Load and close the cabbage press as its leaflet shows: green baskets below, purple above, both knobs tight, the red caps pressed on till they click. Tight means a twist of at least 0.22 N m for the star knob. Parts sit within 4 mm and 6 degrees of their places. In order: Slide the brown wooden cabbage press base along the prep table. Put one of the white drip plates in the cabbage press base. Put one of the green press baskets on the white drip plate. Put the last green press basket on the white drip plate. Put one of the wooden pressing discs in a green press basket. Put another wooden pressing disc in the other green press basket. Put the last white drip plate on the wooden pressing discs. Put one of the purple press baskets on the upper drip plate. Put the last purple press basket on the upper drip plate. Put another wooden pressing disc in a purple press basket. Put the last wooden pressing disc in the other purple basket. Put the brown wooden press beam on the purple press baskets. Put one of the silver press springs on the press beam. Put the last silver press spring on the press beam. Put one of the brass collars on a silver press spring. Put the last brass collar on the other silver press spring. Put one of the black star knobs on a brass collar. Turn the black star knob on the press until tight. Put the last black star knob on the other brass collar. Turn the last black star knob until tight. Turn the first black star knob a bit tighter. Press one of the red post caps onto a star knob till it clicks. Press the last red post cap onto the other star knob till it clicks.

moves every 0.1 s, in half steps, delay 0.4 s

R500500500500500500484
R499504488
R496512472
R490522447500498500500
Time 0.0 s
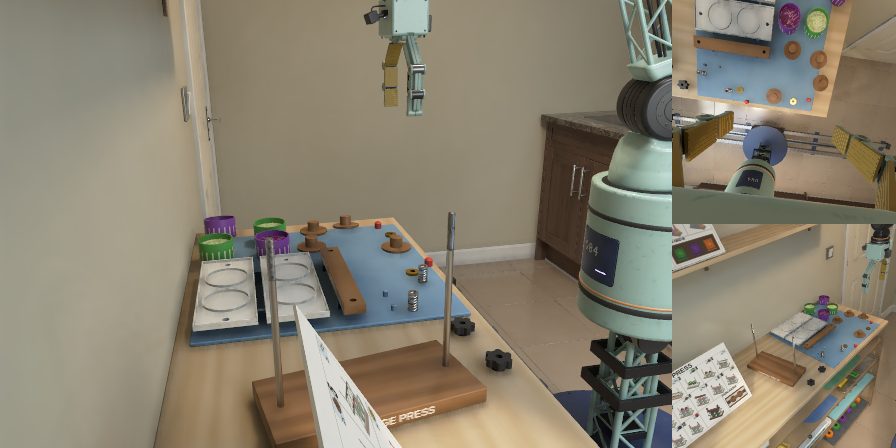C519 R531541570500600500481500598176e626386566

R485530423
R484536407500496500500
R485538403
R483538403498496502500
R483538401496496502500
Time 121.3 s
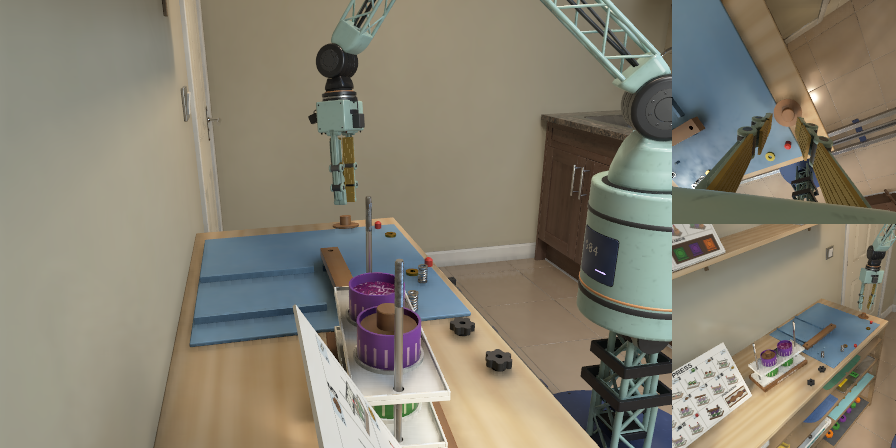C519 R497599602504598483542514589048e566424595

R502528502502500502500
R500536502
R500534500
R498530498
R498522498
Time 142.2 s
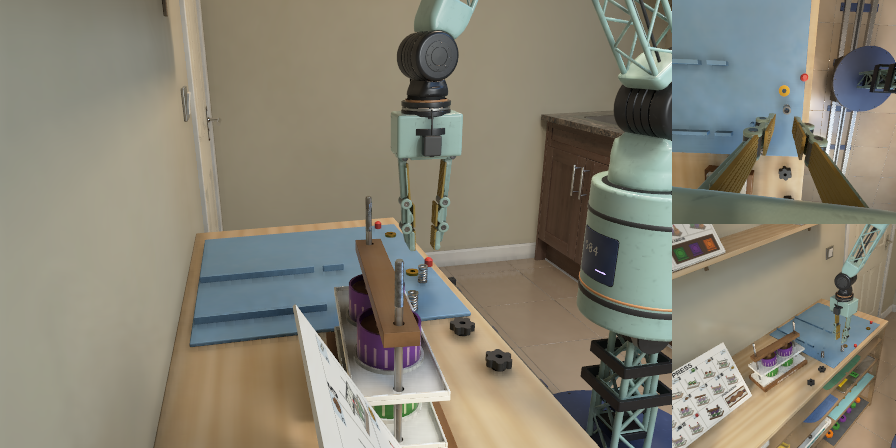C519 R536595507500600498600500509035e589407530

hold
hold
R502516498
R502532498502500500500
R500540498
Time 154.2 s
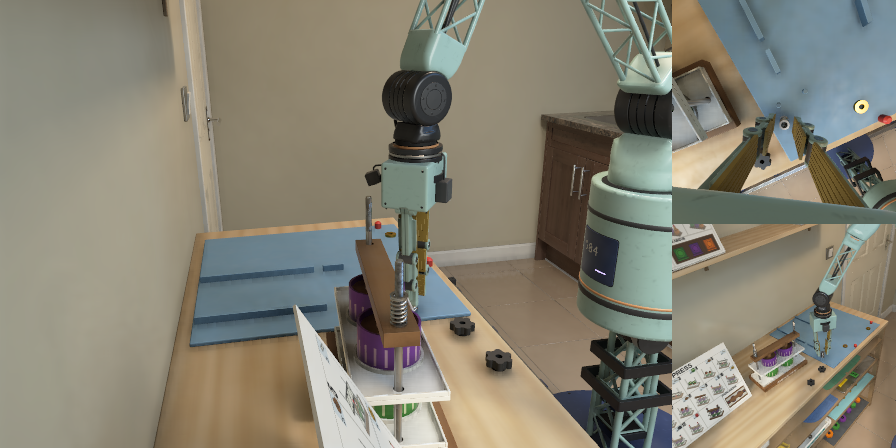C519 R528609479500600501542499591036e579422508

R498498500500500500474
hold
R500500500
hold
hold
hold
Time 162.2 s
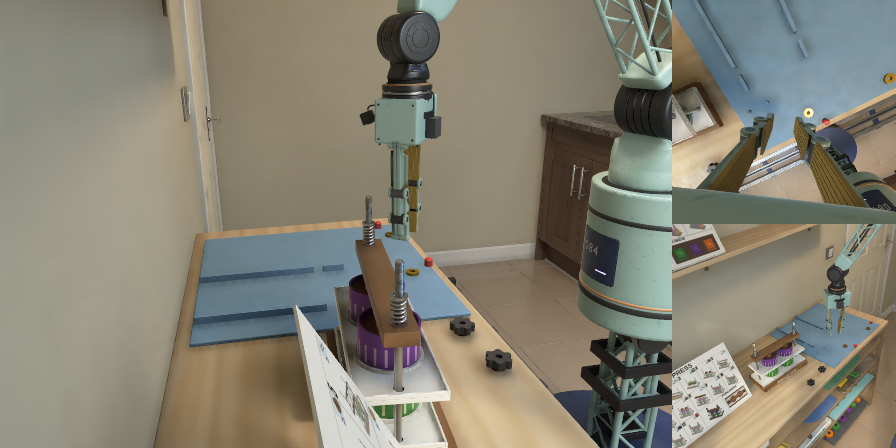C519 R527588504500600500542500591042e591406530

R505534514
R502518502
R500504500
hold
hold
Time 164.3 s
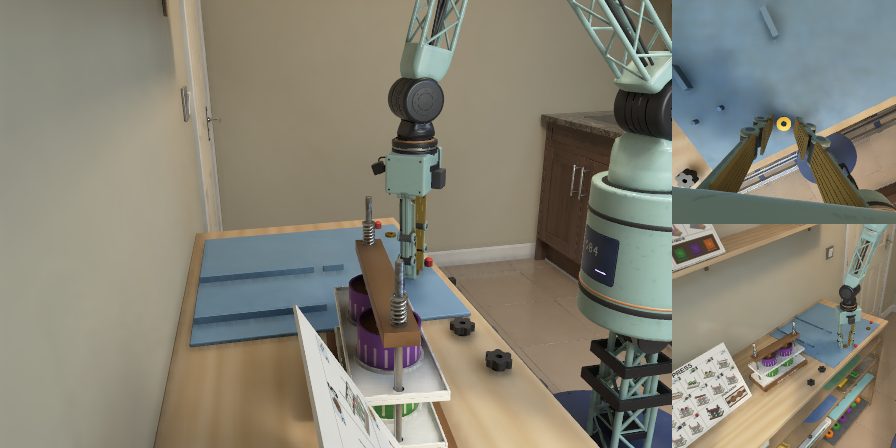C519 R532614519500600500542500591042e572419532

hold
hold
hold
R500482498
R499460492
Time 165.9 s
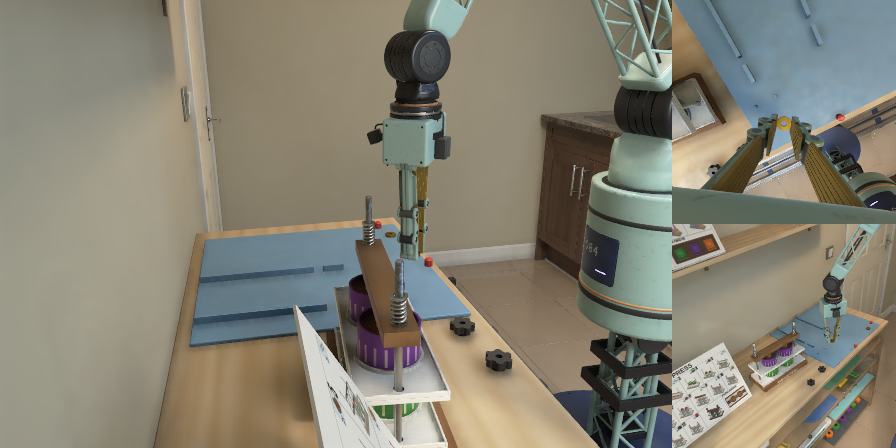C519 R529592492500600502543499590027e588410521

R487454403
R489454403
R489454403
R487454403498500500500
R487454403
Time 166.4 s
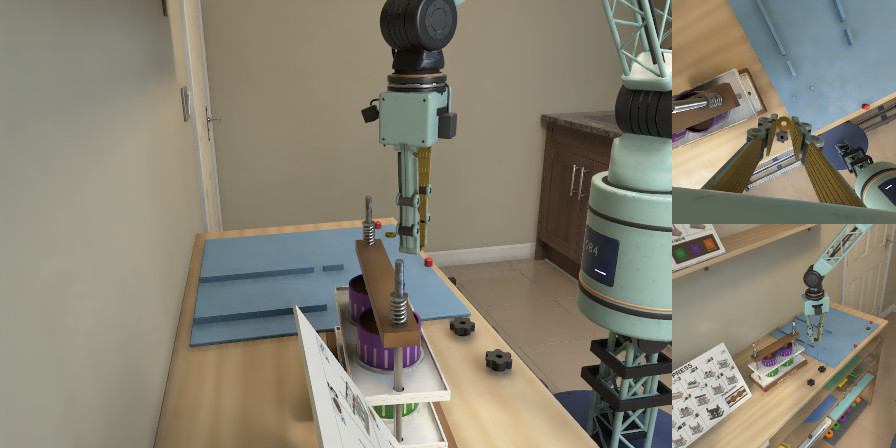C519 R525579465500600502543499590027e594410510

R487454403
R487454405
R485456403
R483458401
R483462401
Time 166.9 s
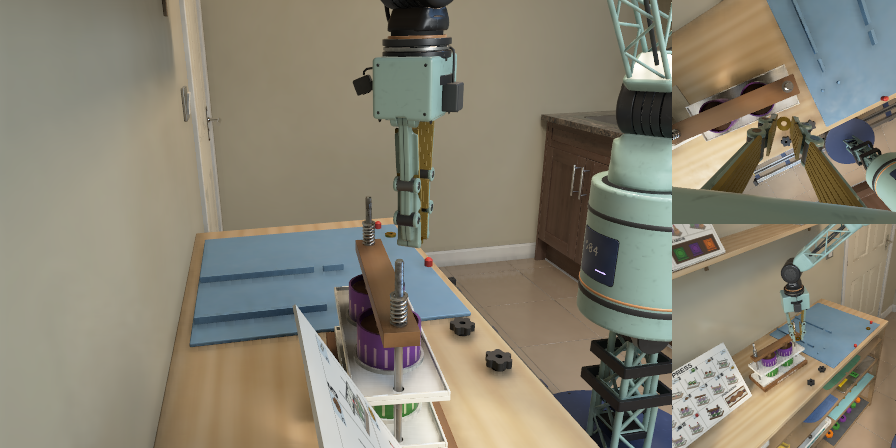C519 R522565438500600502543498590027e597414499

R479464400
R477468400
R475472402
R478482416
R480492434
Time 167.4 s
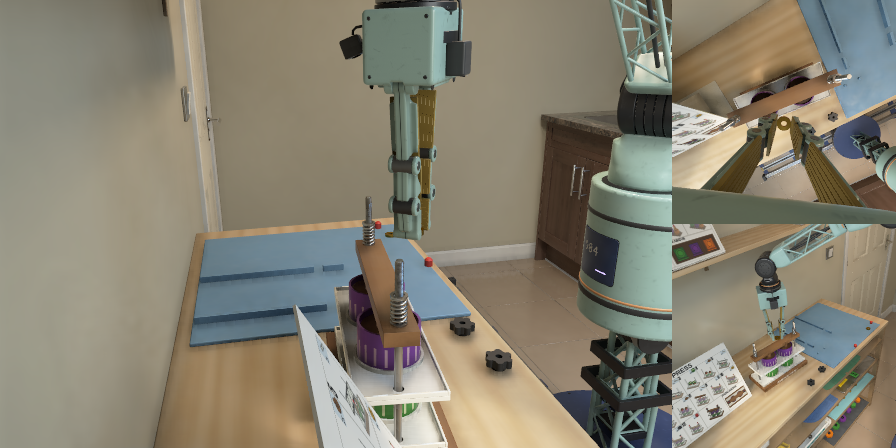C519 R518552411501600502543498590027e595423486

R487510461
R491522483
R496516496
hold
R500500500
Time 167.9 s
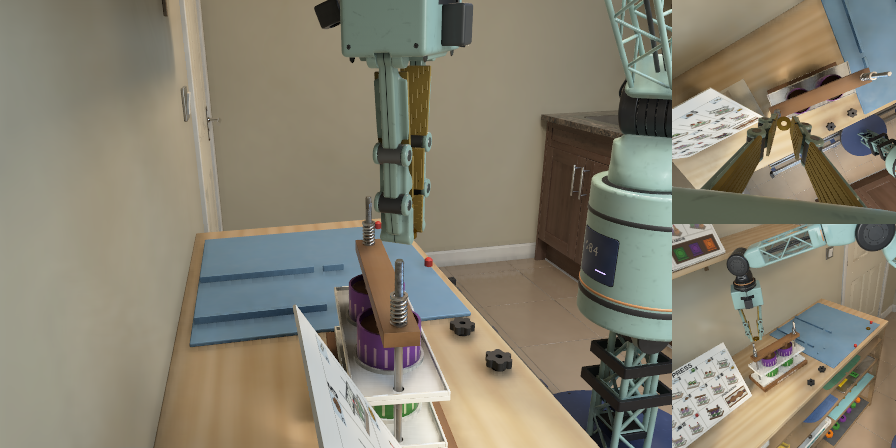C519 R513545387501600502543498590027e590438472

hold
hold
hold
R502504502500498500500
R502510502
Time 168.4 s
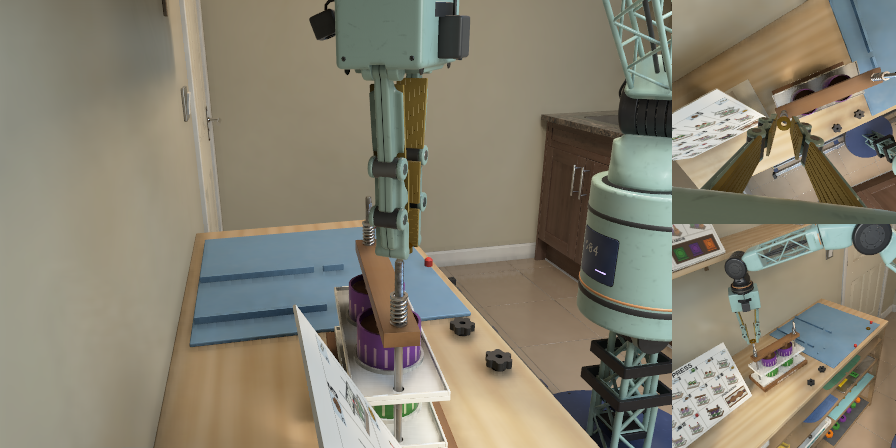C519 R512548385500600500543500590027e589440471

R500512500
R500510498
R500510500
R500510500
hold
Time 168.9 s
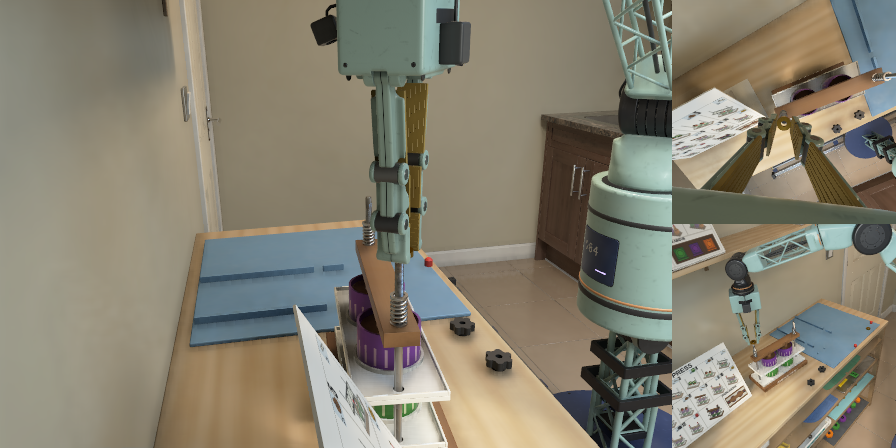C519 R512550385500600501542499591027e589439471

hold
hold
R500512500
R500526500
R500534500
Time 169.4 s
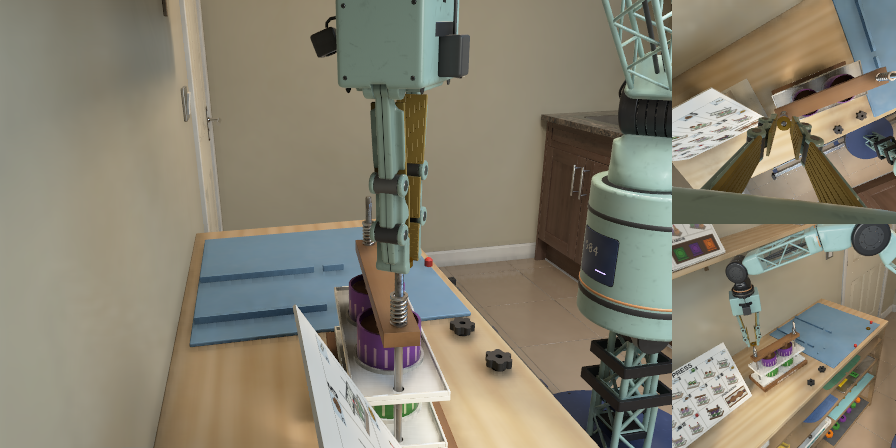C519 R512552385500600501542499591027e589440470

R500532500
R500524500498500502500
R500518500498500502514
R500508500498500500513
R500502500500500500500
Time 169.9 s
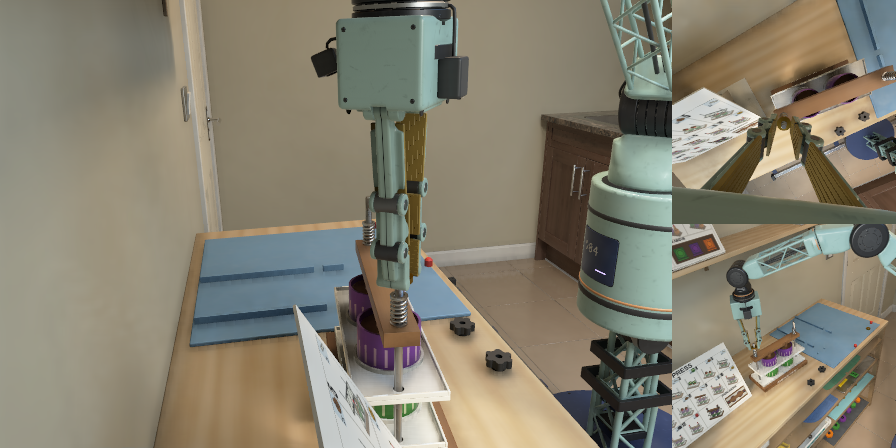C519 R512557385501600501542499591027e588442469

hold
hold
hold
R500480500
R500458500500500500505
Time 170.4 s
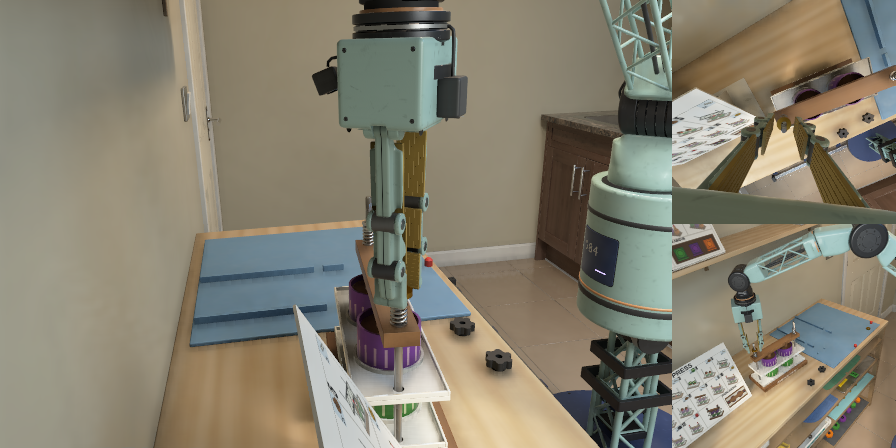C519 R512561385500600500542500591040e588442469

R502438504
R503434512
R507452539500498500497
R509480567
R512502591
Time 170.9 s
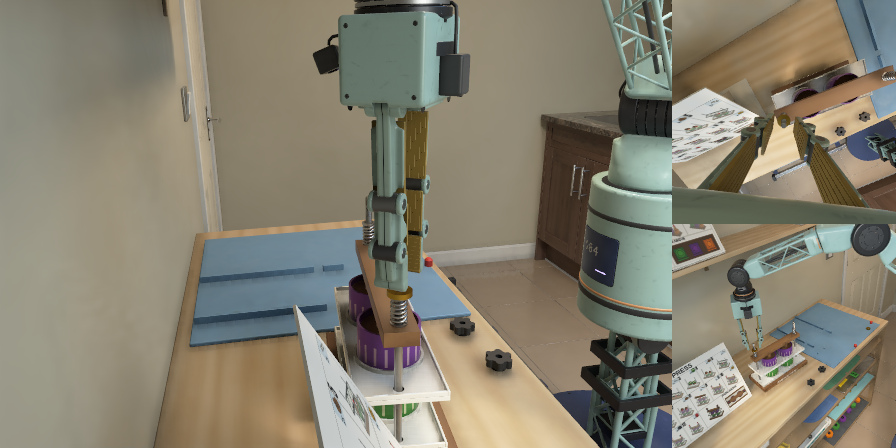C519 R512554385500600500542500591041e589441470

R513508603
R515510607
R513514607502502498500
R513518607
R511520607
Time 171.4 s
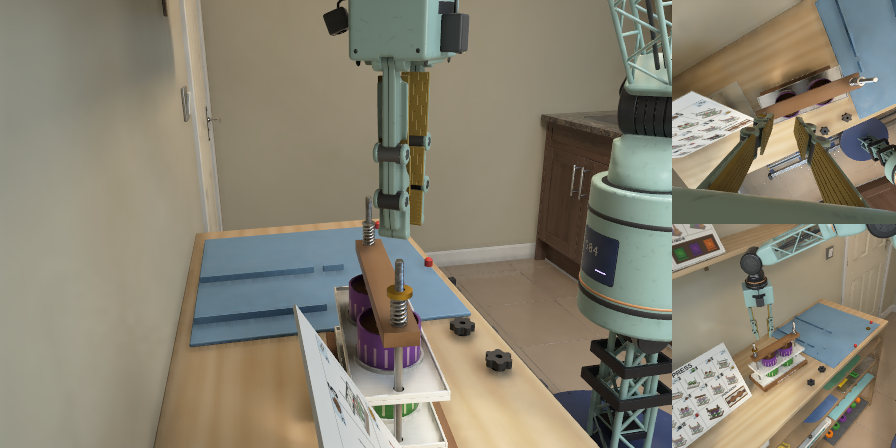C519 R514547402499600499541501591042e593428481

R511522605
R509526605
R507528605
R505532605
R507534605
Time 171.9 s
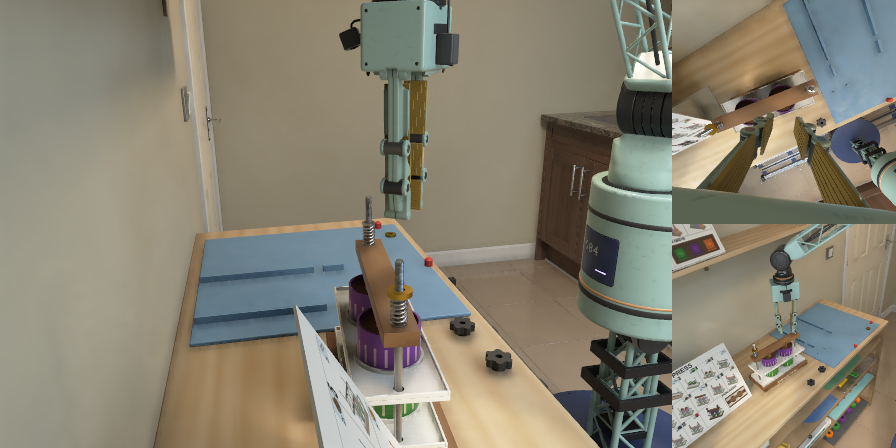C519 R518552432499600498542502591042e598413499

R505534605
R503534604
R503536602
R505536601
R505534603
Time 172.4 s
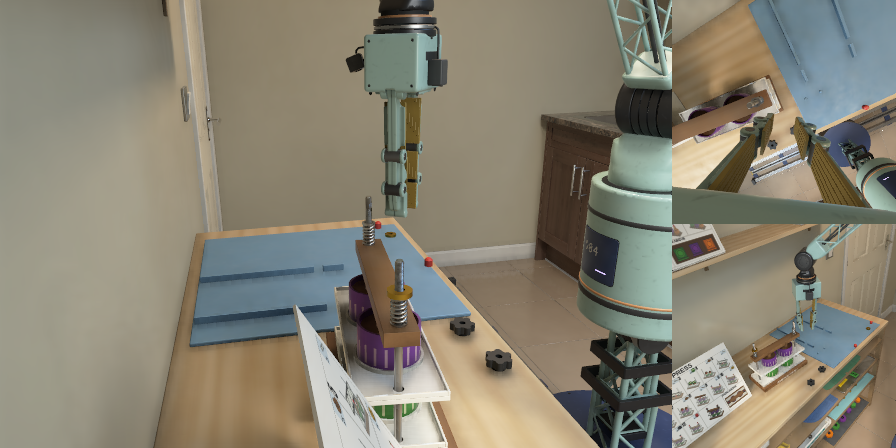C519 R520561461499600498542502591042e600406513

R505534603
R503536602
R503536602
R503536602
R505536603
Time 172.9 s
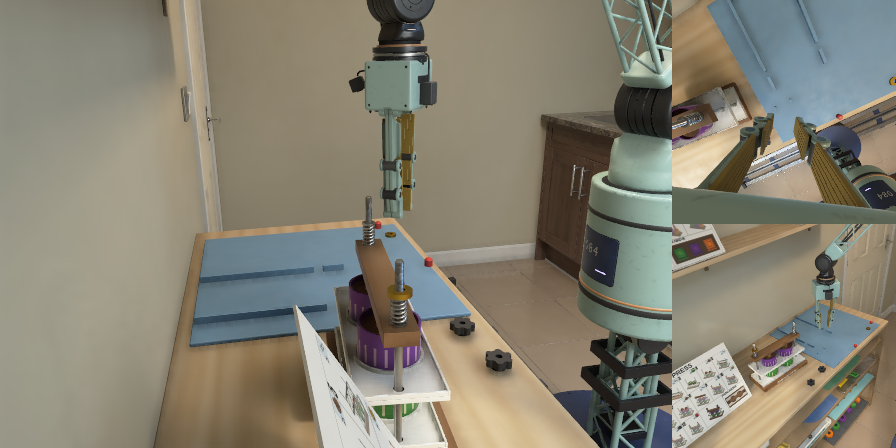C519 R521571490500600498542502591042e597403526

R505536603
R505536603
R503536602
R503538602
R503536602
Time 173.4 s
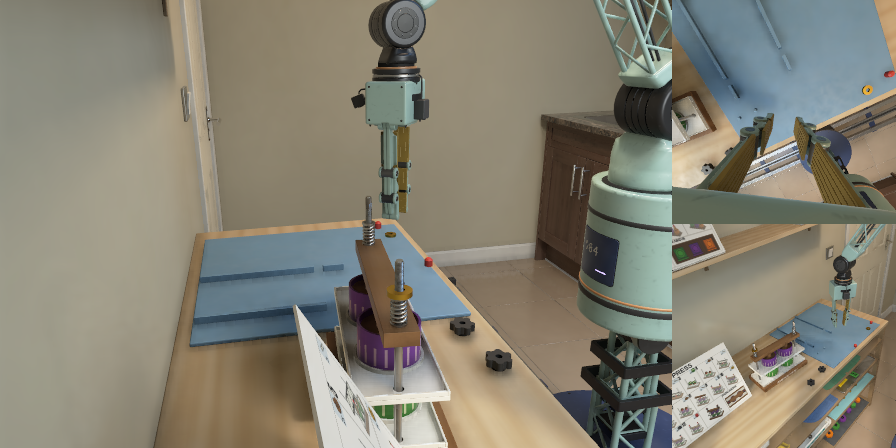C519 R523581518500600498542502591042e593403539

R503536604
R505536605
R505538605
R503536602
R501534594
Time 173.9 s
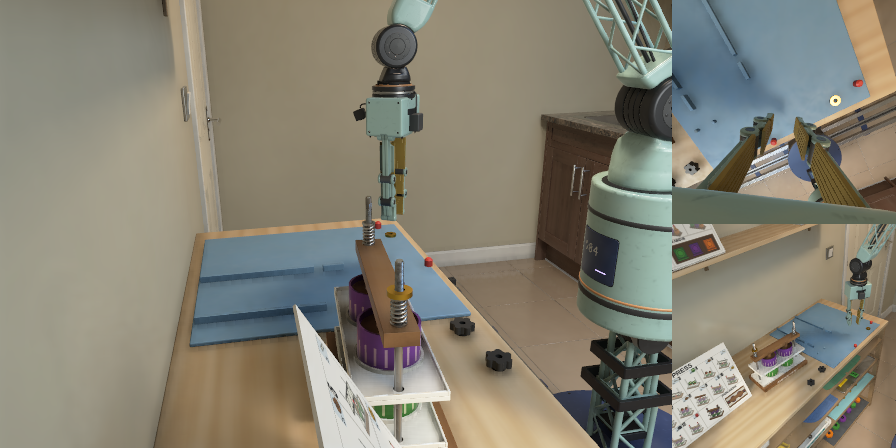C519 R524591547500600498542502591042e586405553

R502532580
R503532550
R500530522
R498520506
hold
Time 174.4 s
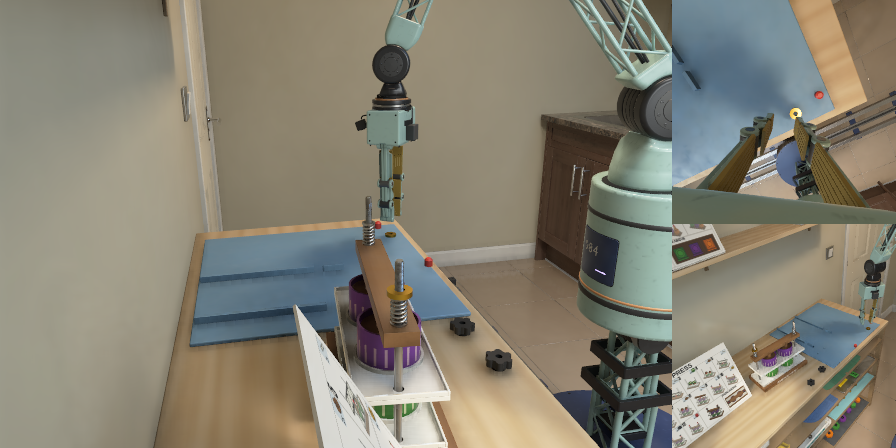C519 R525601574500600498542502591042e579410571

hold
R498500498
hold
hold
R498510500
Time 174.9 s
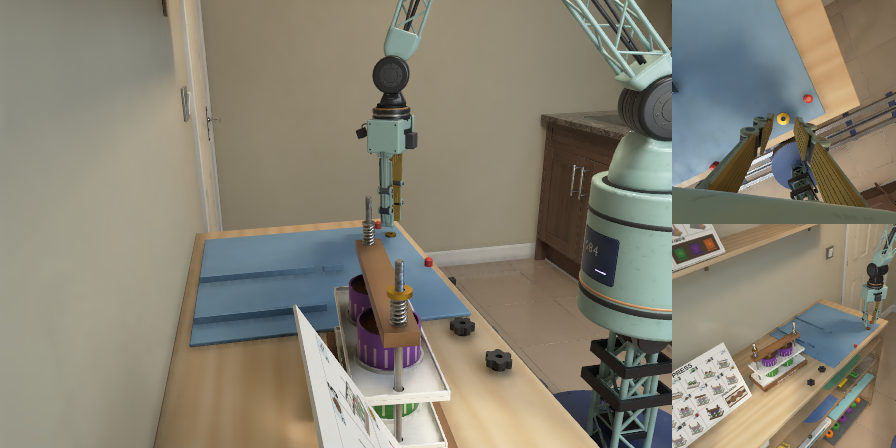C519 R526606579500600499542501591042e574414575

R498522500500502500500
R498530498
R502530498
R500524500502500500500
R500518500
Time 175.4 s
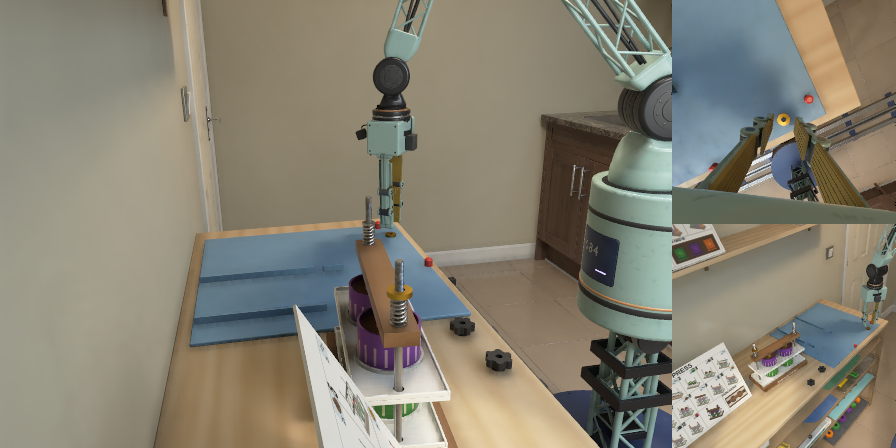C519 R525607579500600500542500591042e573414574

hold
hold
R500502502
hold
R500500500500500500476
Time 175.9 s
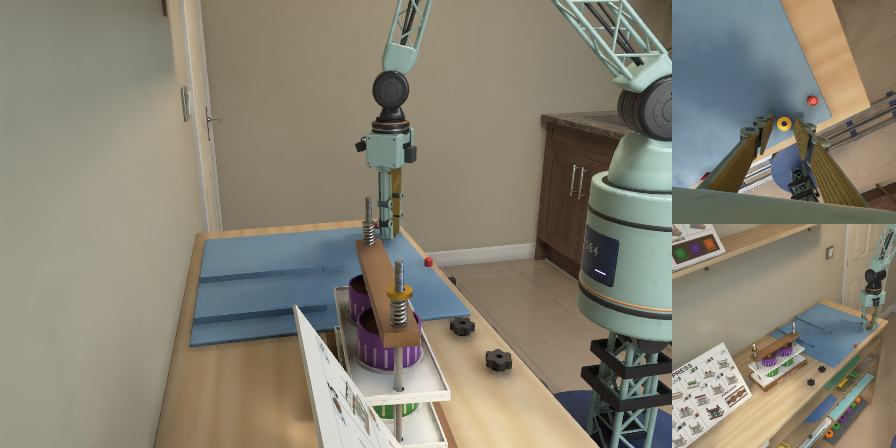C519 R525614578500600500542499591042e567419574

hold
hold
hold
hold
hold
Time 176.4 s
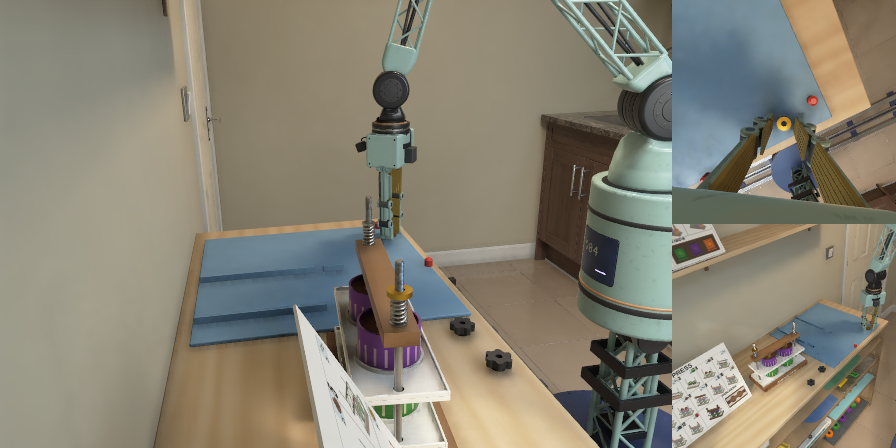C519 R526614579500600500542500591042e567419574

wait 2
R500482500
R498462494
R496446470
R490444443
R489446421
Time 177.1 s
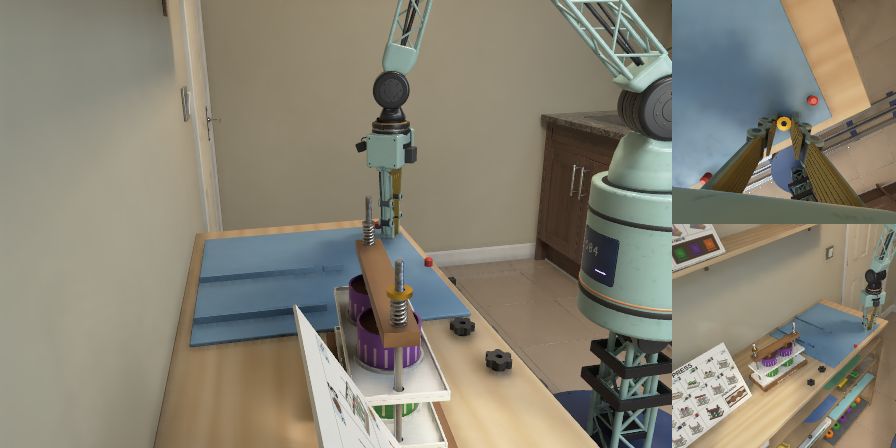C519 R526614579500600500542500591027e567419574

R486450409
R487454405
R487452405
R487452403
R485454403
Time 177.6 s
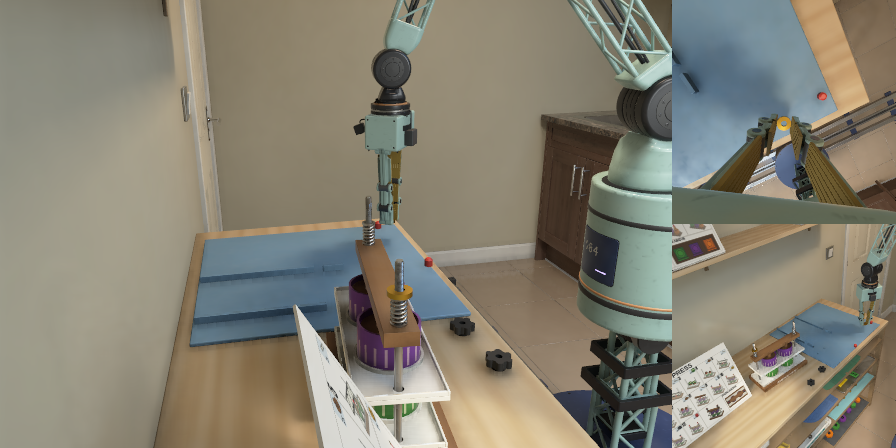C519 R524600567500600501542499591027e577410566

R487454405
R487454405
R487452405
R487452405
R487454405
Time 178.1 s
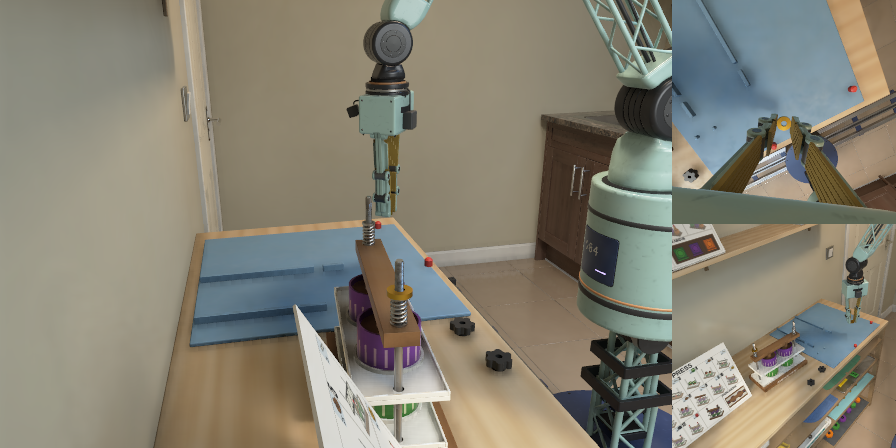C519 R520587541500600502542498591027e586405550

R485454405
R485454403
R487454405
R487454405
R487454405
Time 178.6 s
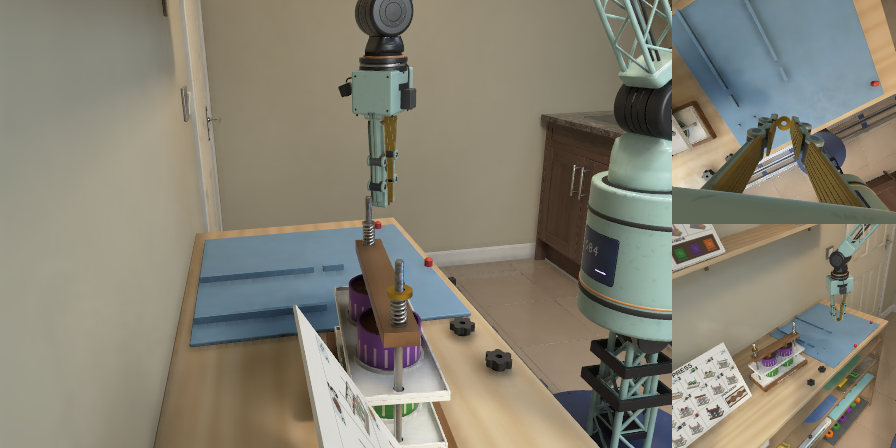C519 R516573515500600502542498591027e593403538

R487456403
R485458403
R485460401
R485460401
R487464401
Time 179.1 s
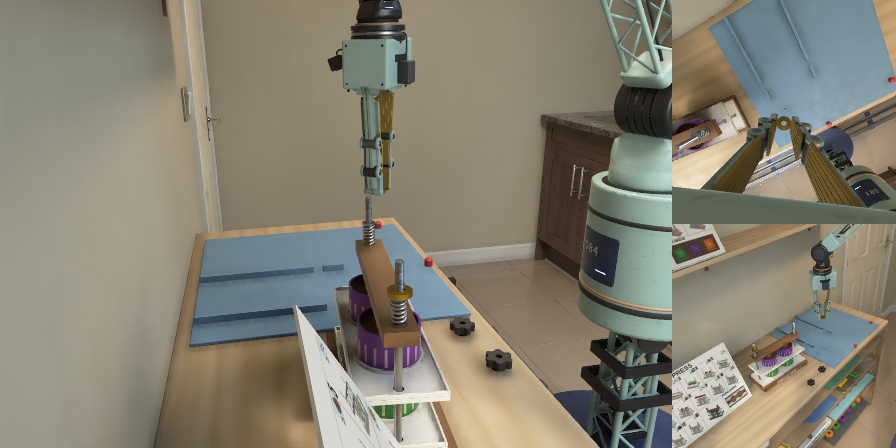C519 R512560489500600502542498591027e597403528

R487470403
R488480417
R490492437
R495510462
R497520482
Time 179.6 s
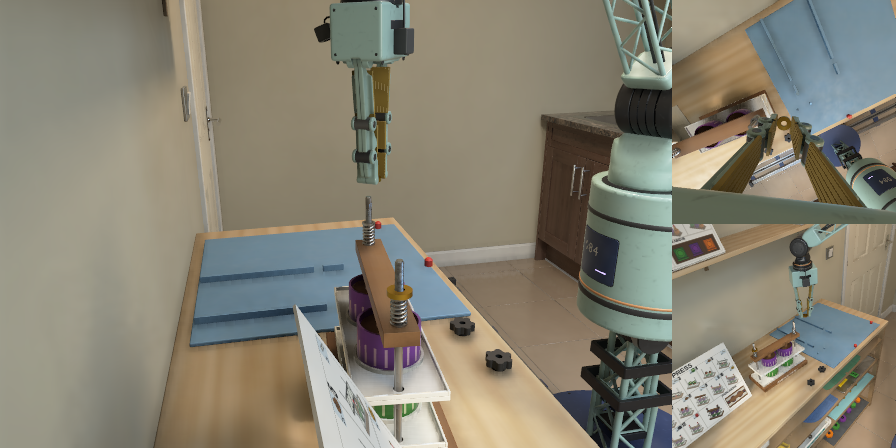C519 R509548462500600502543498590027e596407516

R498516496
hold
hold
hold
hold
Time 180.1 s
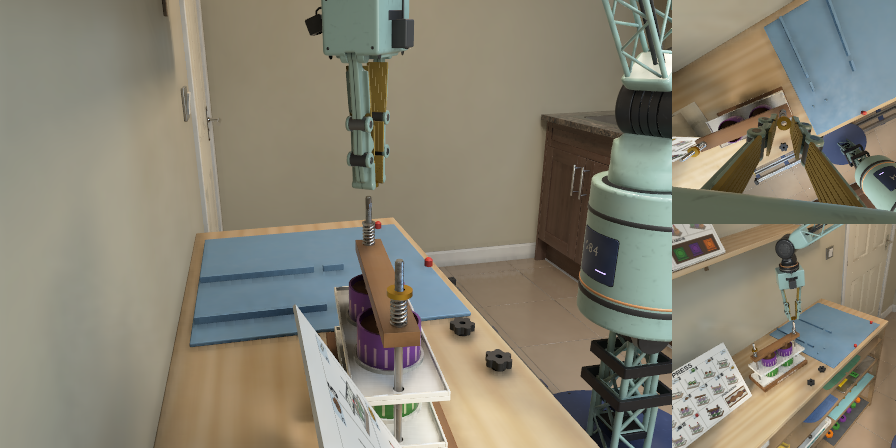C519 R507547447500600502542498591027e594412508

R500506498
R500510498
R500514500
R500512500
R500512500
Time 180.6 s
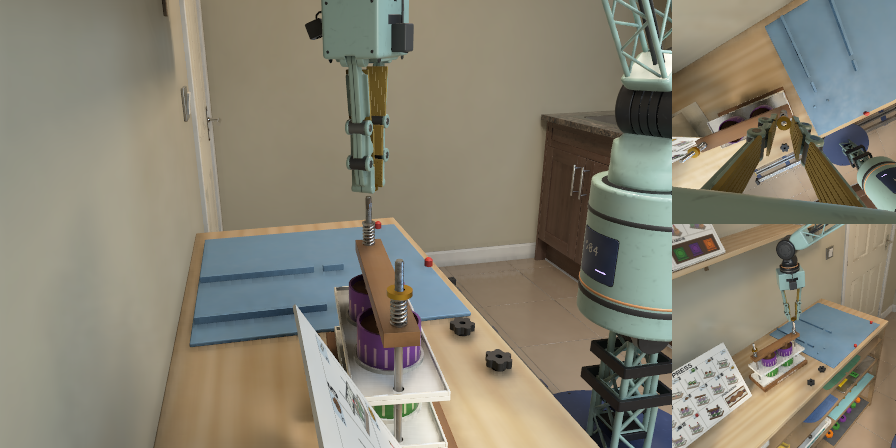C519 R507548447500600500542500591027e594412508

R500510500
R500506500
hold
hold
R500512500
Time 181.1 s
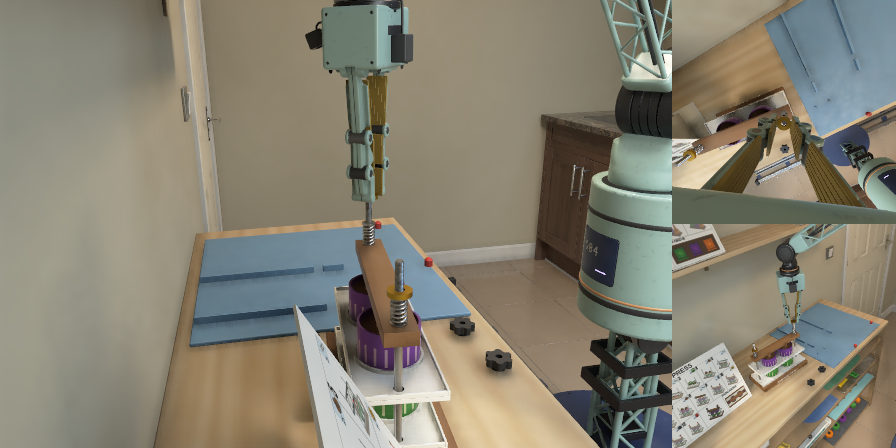C519 R507551447500600501542499591027e593413507

R500526500
R500534500
R500530500
R500524500
R500520500500500500515
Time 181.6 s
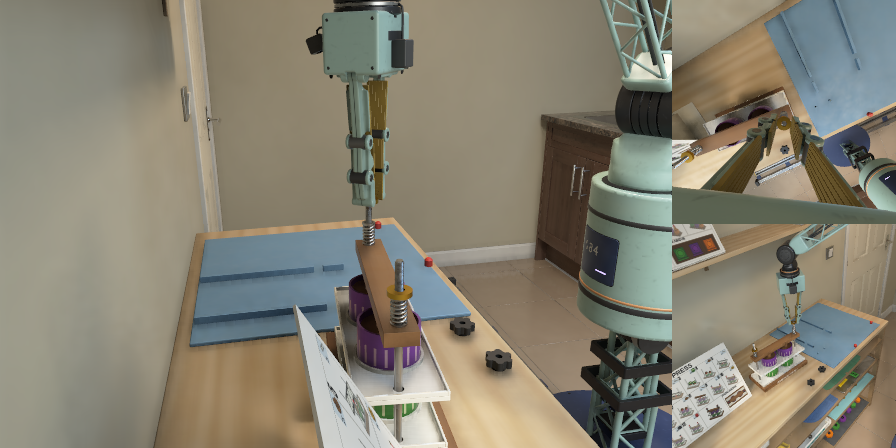C519 R507554447500600501542499591027e592413507

R500510500500500500513
hold
hold
hold
hold
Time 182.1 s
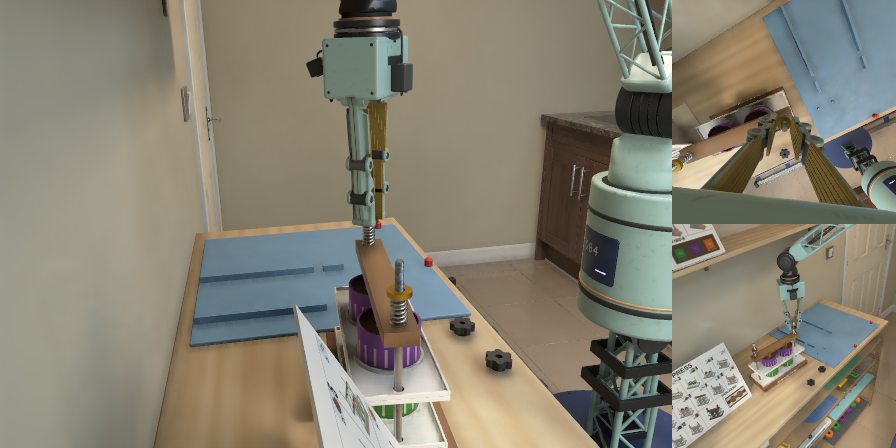C519 R507561447500600501542499591029e589416505

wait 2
R500480500500500500516
R500460500
R500444500
R502444498
R514468495502494498500
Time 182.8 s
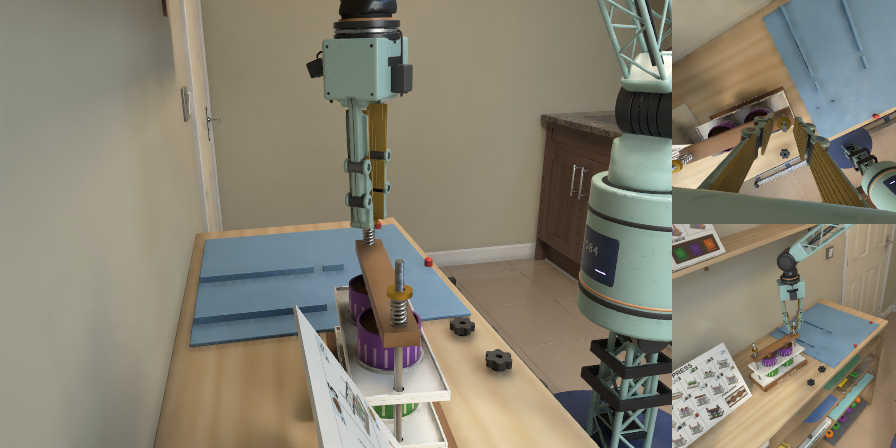C519 R507561447500600501542499591040e589416505

R531502492502486498500
R545544485500476500500
R561566482500470500500
R570576481500468500500
R570578481500468500500
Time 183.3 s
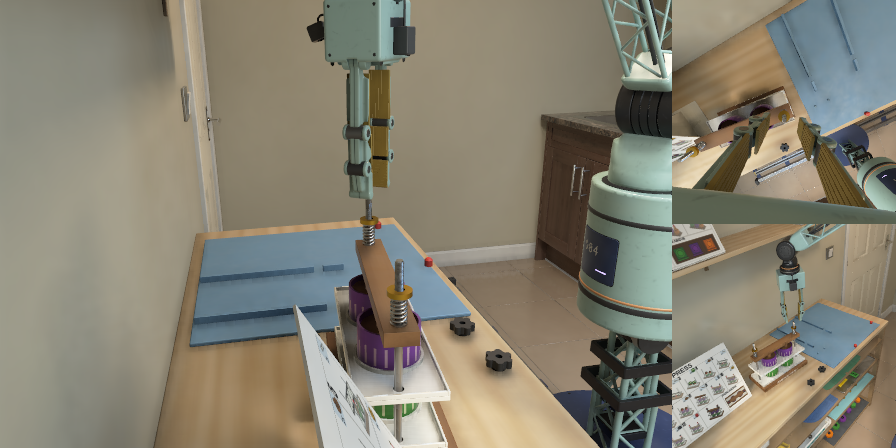C519 R508548447500600501541499591056e594412508

R571576481498468498500
R571576481498468498500
R569576481498468498500
R570576481498468498500
R570578481498468500500
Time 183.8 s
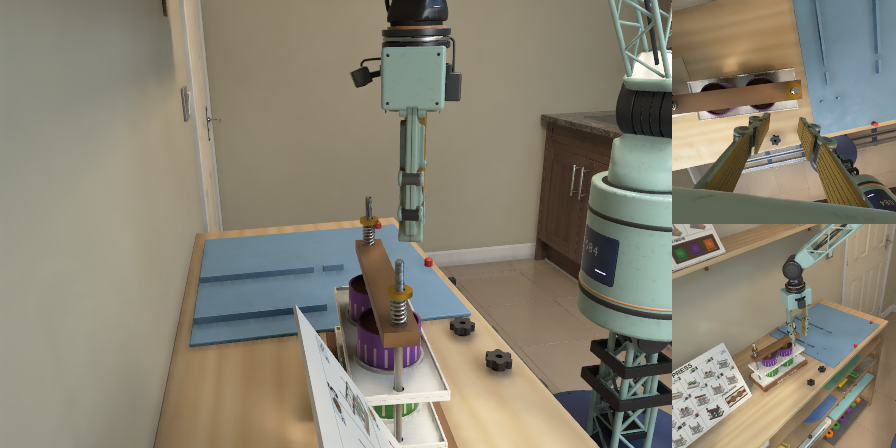C519 R524566442500600501515499599056e598412502

R570576481498468500500
R563572484498472498500
R549566487498478498500
R529552492498486498500
R512536497
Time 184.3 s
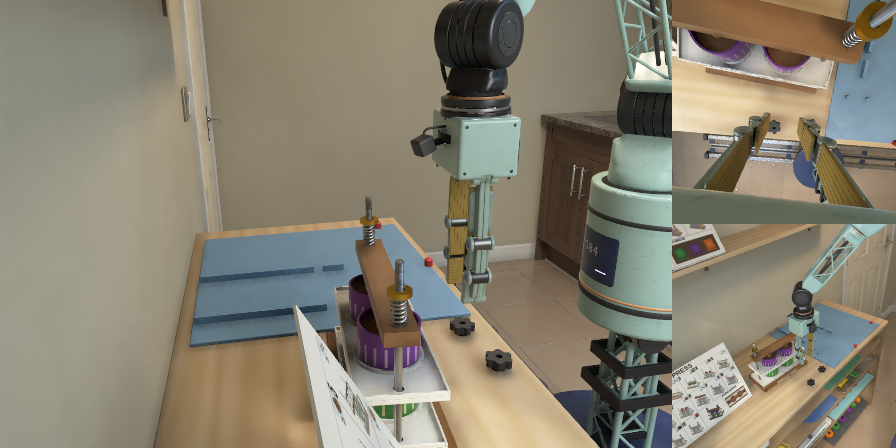C519 R543588437500600501483499599056e601416492

R502518502
R500506500
R500498500500500500500
hold
R500500500
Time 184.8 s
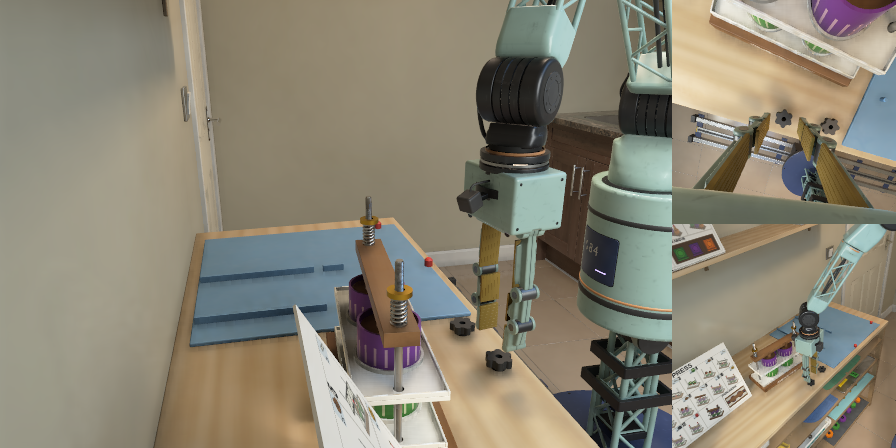C519 R555604434500600501466499594056e600422483

hold
R500504500
R500514500
R502528500
R502536500
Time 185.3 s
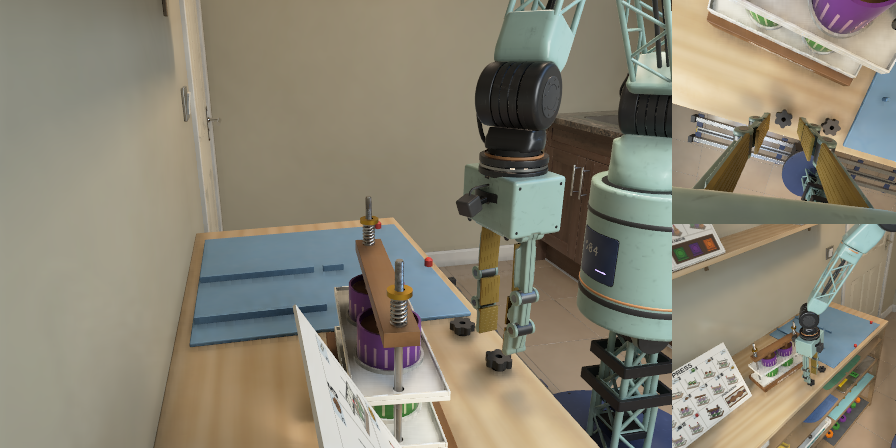C519 R555604434500600501466500594056e600422483

R502534500498500500500
R500530500
R500522500
R500512500
R500504500
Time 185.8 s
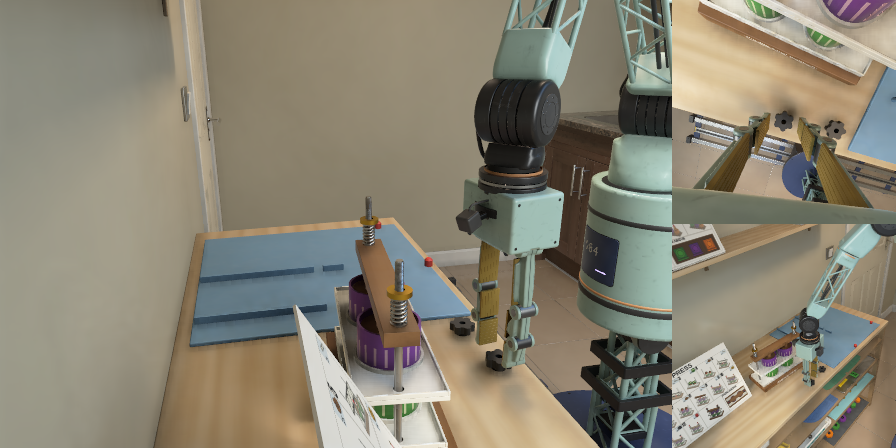C519 R555611434500600501466500594056e597425480

hold
hold
R500500500500500500475
hold
hold
hold
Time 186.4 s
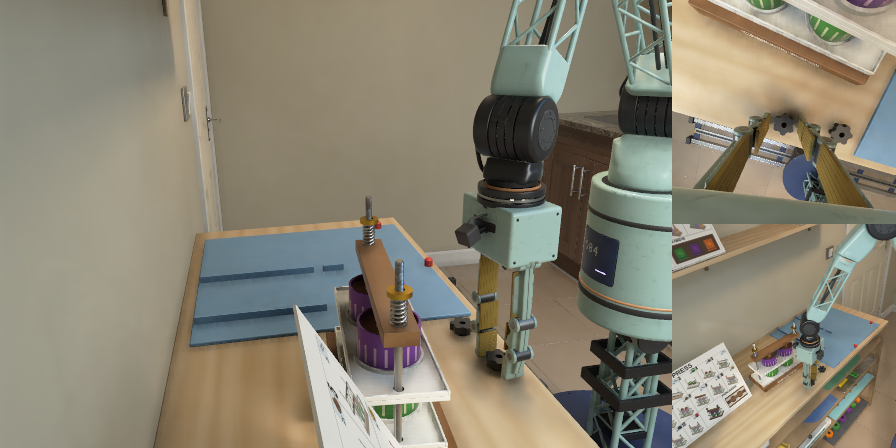C519 R555615434500600500466500594056e595428478

hold
hold
hold
hold
R498480500500498500500
R496458502500496500500
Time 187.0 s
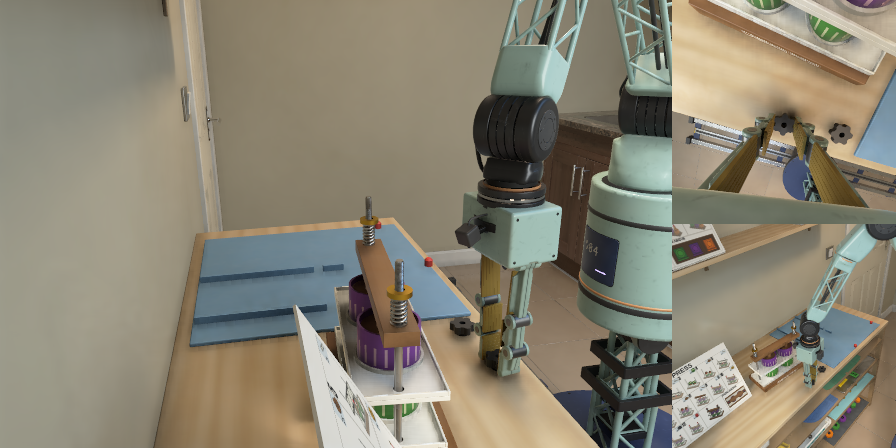C519 R555615434500600500466500594037e595428478

R489438507500486500500
R477432508500476500500
R471432512500468498500
R469436514502464498500
R469440514502464500500
R469438514502464500500
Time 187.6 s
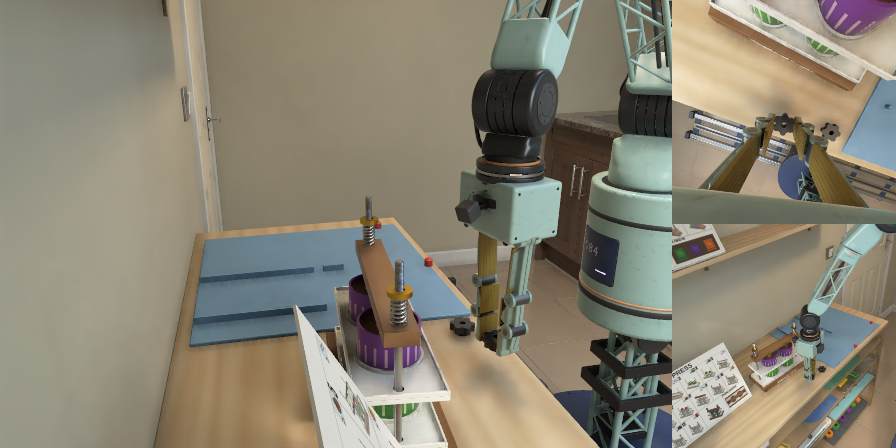C519 R553605435500600499458501591037e598423482

R469438516502462500500
R467438514502462500500
R467440514502464500500
R467440514500464500500
R467442514500464500500
